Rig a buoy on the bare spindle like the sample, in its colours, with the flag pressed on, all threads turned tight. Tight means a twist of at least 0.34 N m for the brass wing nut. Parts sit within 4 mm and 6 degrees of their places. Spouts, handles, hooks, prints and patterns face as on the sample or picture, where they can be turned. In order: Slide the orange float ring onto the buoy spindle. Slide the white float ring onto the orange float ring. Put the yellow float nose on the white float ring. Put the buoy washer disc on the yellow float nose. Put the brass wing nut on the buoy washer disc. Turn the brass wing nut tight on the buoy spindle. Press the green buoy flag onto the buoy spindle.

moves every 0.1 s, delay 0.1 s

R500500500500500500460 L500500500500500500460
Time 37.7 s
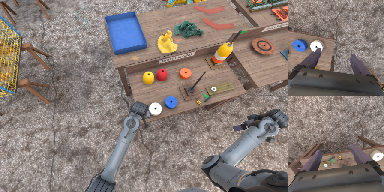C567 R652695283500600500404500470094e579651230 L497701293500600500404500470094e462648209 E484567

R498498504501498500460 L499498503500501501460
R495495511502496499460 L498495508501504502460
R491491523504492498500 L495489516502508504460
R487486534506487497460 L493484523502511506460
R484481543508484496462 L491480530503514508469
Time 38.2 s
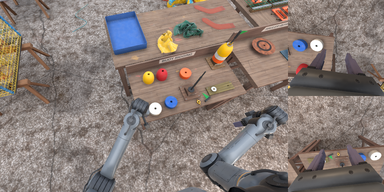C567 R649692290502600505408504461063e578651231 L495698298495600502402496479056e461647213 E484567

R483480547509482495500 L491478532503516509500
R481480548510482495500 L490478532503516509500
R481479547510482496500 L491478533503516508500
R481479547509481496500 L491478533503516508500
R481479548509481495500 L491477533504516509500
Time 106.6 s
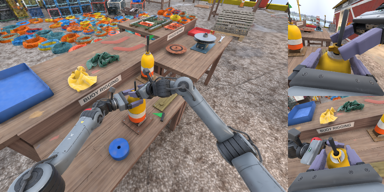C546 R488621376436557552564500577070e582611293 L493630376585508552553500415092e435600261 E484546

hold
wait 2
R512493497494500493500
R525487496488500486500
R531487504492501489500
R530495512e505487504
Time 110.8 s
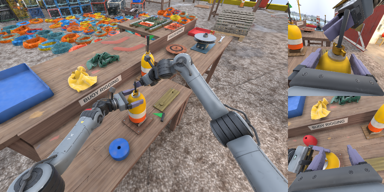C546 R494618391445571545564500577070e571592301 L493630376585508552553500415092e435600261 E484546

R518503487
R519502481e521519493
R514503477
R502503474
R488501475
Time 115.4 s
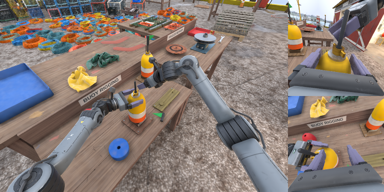C546 R501618386446571546564500577070e579597299 L493630376585509553553500415092e434599261 E484546

R478502477
R481508488
R492512497
R492510501
R490503503
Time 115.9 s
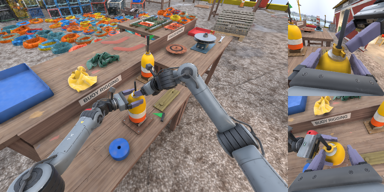C546 R496620376446571546564500577070e580603297 L493630376585508553553500415092e434600261 E484546

R505496502
R524493503
R526492519
R511493535
R487495533
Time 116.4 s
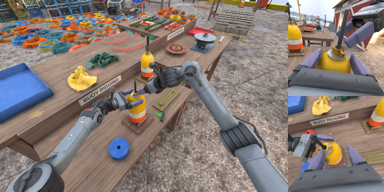C546 R501619381446571545564500577070e581600298 L493630376585509553553500415092e434599262 E484546

R473500522
R479508509
R494512500
R510510493
R518504488
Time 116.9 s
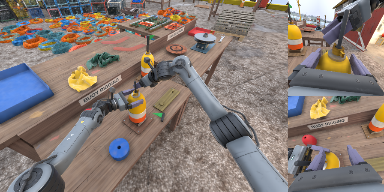C546 R494621391446571545564500577070e572593301 L493630376585509553553500415092e434600261 E484546

R519502481e521518493
R514503476
R502503474
R488501476
R478500486
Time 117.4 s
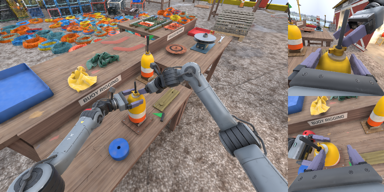C546 R501622380446571546564500576070e581602297 L493630376585509552553500415092e434600261 E484546

R477500494
R498497498
R522494501
R525492519
R510493536
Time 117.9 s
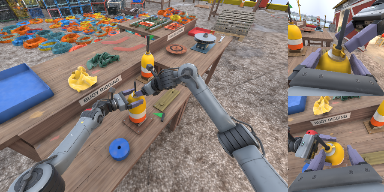C546 R499620377446571546564500577070e582603297 L493630376585508553553500415092e435600261 E484546

R487495534
R473500522
R480508509
R495512500
R510510493
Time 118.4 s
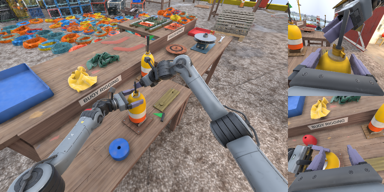C546 R494620391445571545564500577070e571593301 L493630376585508552553500415092e435600261 E484546

R518503488e518516495
R519503481
R514503476
R502503474
R488502476
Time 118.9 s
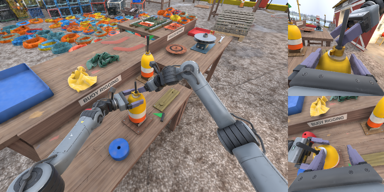C546 R501622383446570546565500576070e581601298 L493630376585509552553500415092e434600261 E484546

R478501485
R477500494
R499497498
R522494502
R525492519
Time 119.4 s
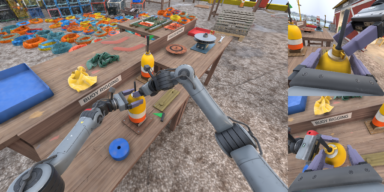C546 R495621377446571545564500577070e580603297 L493630376585508553553500415092e435600261 E484546

R510492535
R487495534
R474500522
R480508509
R494513501
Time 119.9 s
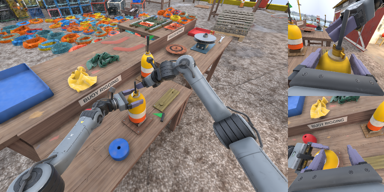C546 R496619390445571545564500577070e573593301 L493630376585509553553500415092e434600261 E484546

R509510495
R516503490e516515495
R518502485
R515501483
R511496490
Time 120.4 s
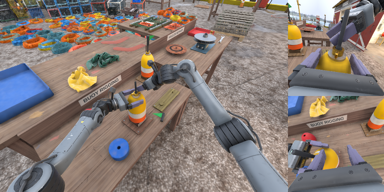C546 R499622387445570546565500576070e577599299 L493630376585509552552501415092e435600261 E484546

R508491497
R501491495
R495496488
R485500478
R476501475500499500500
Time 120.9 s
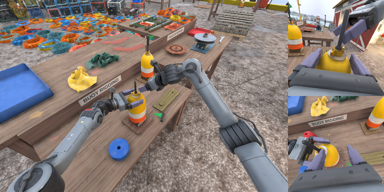C546 R501619382446571546564500577070e581600298 L493630376585509553553500415092e434600261 E484546

R472504484500494500500
R473506495500489500500
R481506500500486500500
R490507499500486500500
R496506499500489500500
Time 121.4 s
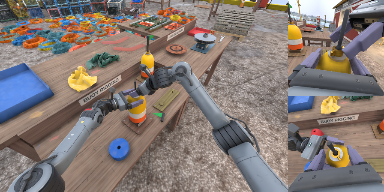C546 R488621375440571537552500585070e575600299 L493630376585509553553500415092e435600261 E484546

R498504499500493500500
R499502499
hold
hold
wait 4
R501501500
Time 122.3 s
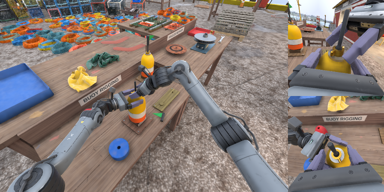C546 R487623375436571530542500591070e573598299 L493630376585509553553500415092e434600261 E484546

hold
hold
hold
R500500499499499500460
R500500499499499500460
R499500500500500500460
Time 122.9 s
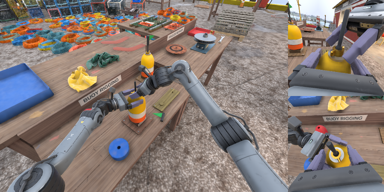C546 R487623375436571529542500591070e573598299 L493630376585509553553500415092e434600261 E484546

hold
hold
R501500499500500500460
R501500500500500500460
hold
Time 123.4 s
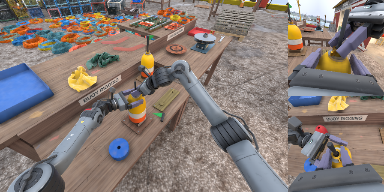C546 R487623375436571529542500591031e573598299 L493630376585509553553500415092e435600261 E484546

R500500500
hold
R500500500500501500500
R501500500500504500500
R501500500500508500500
R501500501500512500500e502512496
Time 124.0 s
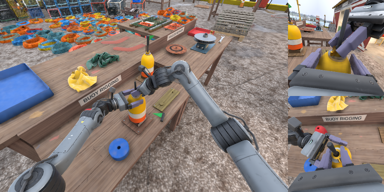C546 R487623375437571532545500589030e574598299 L493630376585509552552500415092e435600261 E484546

R501500501500515500500
R501500501500517500500
R501500501500517500500
R501500501500517500500
R501500501500517500500
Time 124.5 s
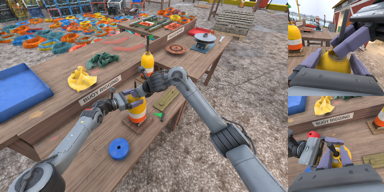C546 R488623376448571548568500574030e574604297 L493630376585509552552501415092e435600262 E484546

R501500501500517500500
R501500501500517500500
R502500501500516500500
R501500501500514500500
R501500501500511500500
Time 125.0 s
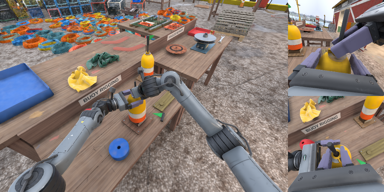C546 R488623376463571560586500552030e572606297 L493630376585509552552501414092e435600262 E484546

R501500500500507500500
hold
hold
R500500500500502500540
hold
hold
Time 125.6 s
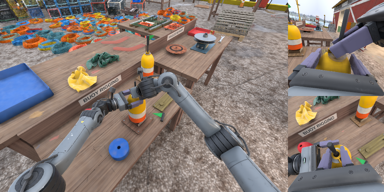C546 R488623376467571563589500546030e570606297 L493630376585509552552501414092e435600262 E484546

hold
hold
hold
hold
hold
R502498496 L500500500500500500510
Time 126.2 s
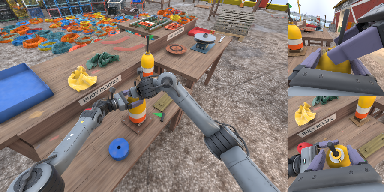C546 R488623376468571563589500545070e570606297 L493630376585509553553500415092e434600261 E484546

R504496493
R505495490e500505498
R506494488
R506494488 L498499499
R506493488 L496497498
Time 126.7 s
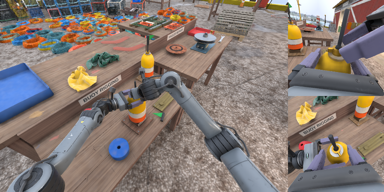C546 R491620371468570563589500545070e570608296 L493630376585509552553500415094e435600262 E484546

R506493488e504496501 L490493494
R506491487e510488505 L482490489
R506487486e520472510 L474490484
R506485485e526461511 L471490481
R508483485499500500500e525457509 L470491481
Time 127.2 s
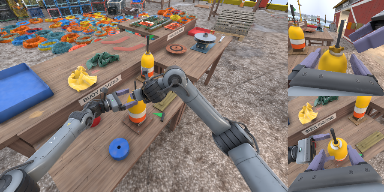C546 R494614364468570564590500545070e576602298 L484626370584509553553500415094e420598257 E484546

R508485486e521460506 L471493482
R506489490e513472503 L477495486
R503492493e507484501 L486496491
Re502492500 L494498496
hold
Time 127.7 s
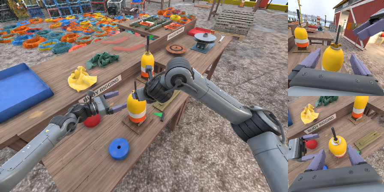C546 R497608358468571563590500545070e586585301 L472623363585509553553500415094e404596249 E484546

hold
R500500500
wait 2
R500498500 L500498501
R500493500e499493500 L500493500e499494500
R500487500e500486500 L500487500e499487500
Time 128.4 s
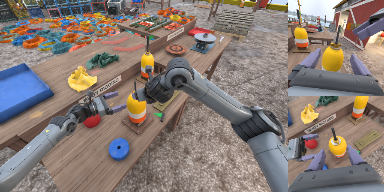C546 R497608358468571563589500545070e586584301 L471623363585509553553500415094e404596249 E484546

R500481500e500481500 L499481501e499481500
R500477500e498479501 L500477500e498479500
R500478500e498480501 L500479500e498481499
R500484500e499484500 L500485500e500485500
R500486500e500485500 L500486500e501485500
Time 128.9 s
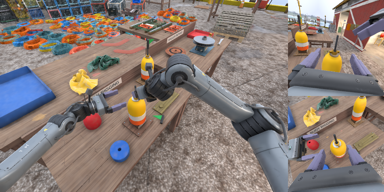C546 R497605358468571563590500545070e585582301 L471620363585509553553500415094e403594249 E484546

R500483500e500483500 L500483500e500483500
R500484500e500484500 L500484500e500484499
R500485500e500484500 L500485500e500484499
R500484500e500484500 L500484500e500483500
R500484500e500484500 L500484500e500484500
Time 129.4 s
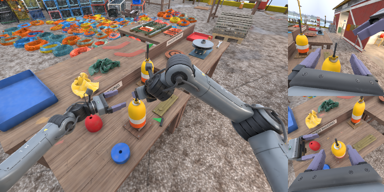C546 R497606358468571563589500545070e586583301 L471621363585509553553500415094e403595249 E484546

R500484500e500484500 L500484500e500484499
R500484500e500483500 L500484500e500483499
R500484500e500483500 L500484500e500483500
R500484500e499484500 L500484500e500484500
R500484500e499485500 L500484500e500484499
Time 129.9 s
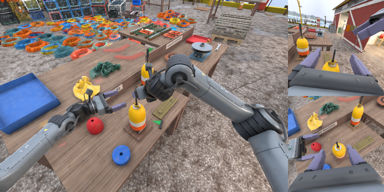C546 R497606358468571563589500545070e586582301 L471621363585509553553500415094e403595249 E484546

R500485500e500484500 L500484500e500484499
R500488500e501485499 L500488500e501486500
R500494500e501491499 L500494500e502491500
hold
hold
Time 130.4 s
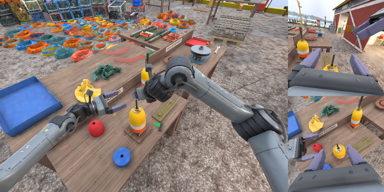C546 R497608358468571563589500545070e586584301 L471622363585509553553500415094e404596249 E484546

hold
hold
hold
R500499500 B500501498
B501502492
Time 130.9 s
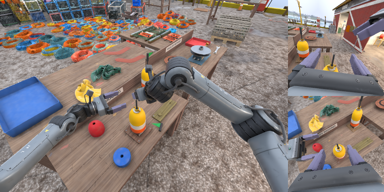C546 R497608358468571563589500545070e586584301 L471623363585509553553500415094e404596249 E484546

L500500500 B501503484
B501505476
B502506469
B503508463
B503509457
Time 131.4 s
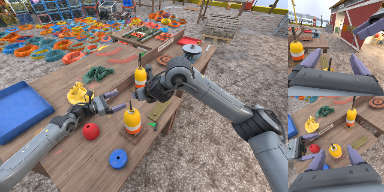C546 R497608358468571563589500545070e586584301 L471623363585509552553500415094e404596249 E484546

B503510450
B504511444
B505513439
B505514435
B505514430
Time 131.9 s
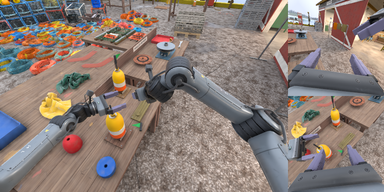C546 R498608358468571563589500545070e586584301 L472623363585509552553500415094e404596249 E484546

B505514427
B506515424
B506516421
B506517420
B506517419
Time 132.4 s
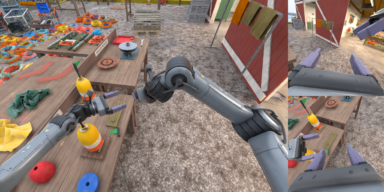C546 R497608358468571563589500545070e586584301 L471623363585509552553500415094e404596249 E484546

B506516419
B506516420
B506516421
B506516422
B506515424
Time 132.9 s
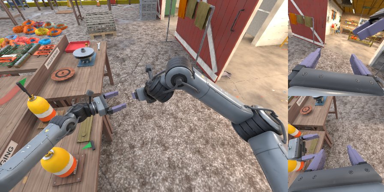C546 R497608358468571563589500545070e586584301 L471623363585509552553500415094e404596249 E484546

B505515428
B505514433
B505513436
B504512441
B503511446
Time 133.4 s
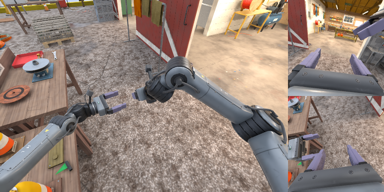C546 R497608358468571563589500545070e586584301 L471623363585509552553500415094e404596249 E484546

B503509453
B503508459
B503507466
B502506472
B501504479
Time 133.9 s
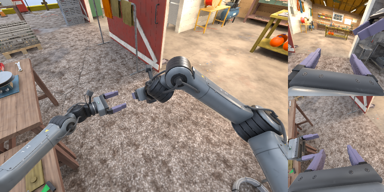C546 R497608358468571563589500545070e586584301 L472623363585509552553500415094e404596249 E484546

B501501487
B501500495
hold
hold
hold
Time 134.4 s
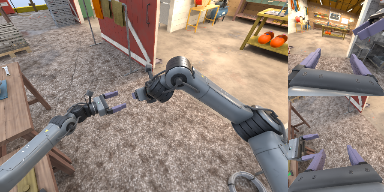C546 R497608358468571563589500545070e586584301 L471623363585509553553500415094e404596249 E484546

hold
hold
hold
hold
E511501
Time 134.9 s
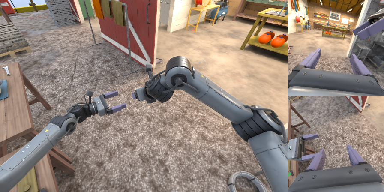C546 R497608358468571563589500545070e586584301 L471623363585509553553500415094e404596249 E484546

E534503
E565506
E596509
E622512
E641514
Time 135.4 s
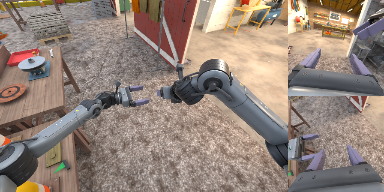C548 R536607354488571570599500516070e604583273 L513622366596509525525500403094e414595278 E501548

E650515
E648514
E636513
E615511
E586509
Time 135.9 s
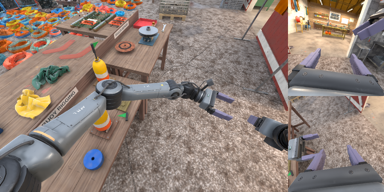C552 R615606294541571557581500441070e605582190 L607621320586509449449500414094e475594327 E547552

E552505
hold
hold
hold
hold
